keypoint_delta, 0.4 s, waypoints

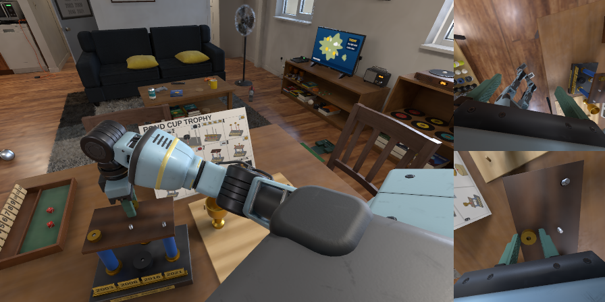R -255 470 386, 1 100 0, 27 0 -96, 39. L -350 215 -111, -1 100 -1, 7 1 100, 110. Base. Head -46 37. Camera 1414, 0 60 80, 100 0 0

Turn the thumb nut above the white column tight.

R502499500469499480528500519 L500500500 B500500500
